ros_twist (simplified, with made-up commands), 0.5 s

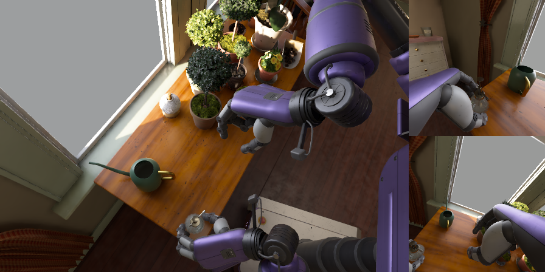R 570 -161 327, 9 17 -98, 90 -44 0, 25, tips 26 46 217, 37 121 220, 1 74 127, -20 70 116, -39 68 105. L 613 78 41, 45 -36 -82, -63 -78 0, 63, tips 26 -38 217, 42 -128 219, 10 -127 219, -17 -71 105, -37 -71 95. Camera 599 203 1062, 8 -42 -90, -95 -30 5

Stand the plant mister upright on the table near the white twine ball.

right_twist: {linear: {x: 0.000, y: 0.000, z: 0.000}, angular: {x: 0.00, y: 0.00, z: 0.00}}
right_gripper: {position: 0.025}
right_thumb: {thumb_x: 0.000, thumb_y: 0.000, thumb_z: 0.000}
right_index: {index_x: 0.000, index_y: 0.000, index_z: 0.000}
right_middle: {middle_x: 0.000, middle_y: 0.000, middle_z: 0.000}
right_ring: {ring_x: 0.000, ring_y: 0.000, ring_z: 0.000}
right_little: {little_x: 0.000, little_y: 0.000, little_z: 0.000}
left_twist: {linear: {x: 0.012, y: -0.010, z: 0.056}, angular: {x: 0.00, y: 0.00, z: -0.05}}
left_gripper: {position: 0.048}
left_thumb: {thumb_x: 0.000, thumb_y: 0.000, thumb_z: 0.000}
left_index: {index_x: 0.000, index_y: 0.000, index_z: 0.000}
left_middle: {middle_x: 0.000, middle_y: 0.000, middle_z: 0.000}
left_ring: {ring_x: 0.001, ring_y: -0.004, ring_z: -0.010}
left_little: {little_x: -0.002, little_y: -0.004, little_z: -0.010}
